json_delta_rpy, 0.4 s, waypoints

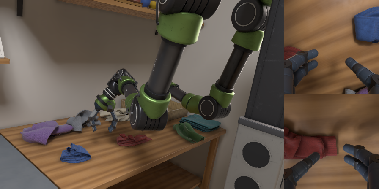R 504 -240 64, 0 0 -100, 0 -100 0, 44, tips 0 -31 145, 12 30 147, -12 30 147. L 535 35 103, 0 0 -100, 51 86 0, 51, tips 0 35 146, 12 -33 147, -12 -34 147. Base. Camera -266 745 533, 63 -74 -23, -74 -66 13

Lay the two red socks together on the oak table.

{"right": {"position": {"x": 0.0, "y": 14.5, "z": -2.0}, "rotation": {"roll": 0.1, "pitch": -0.1, "yaw": 0.0}, "thumb": {"thumb_x": 0.0, "thumb_y": -0.1, "thumb_z": 0.0}, "index": {"index_x": 0.0, "index_y": 0.1, "index_z": -0.1}, "middle": {"middle_x": 0.0, "middle_y": 0.1, "middle_z": -0.1}}, "left": {"position": {"x": 0.7, "y": 25.8, "z": 0.1}, "rotation": {"roll": 0.2, "pitch": 0.0, "yaw": 1.4}, "grip": 0.52, "thumb": {"thumb_x": 0.0, "thumb_y": 7.1, "thumb_z": -0.1}, "index": {"index_x": 0.0, "index_y": -7.3, "index_z": -0.1}, "middle": {"middle_x": 0.0, "middle_y": -7.1, "middle_z": -1.0}}}
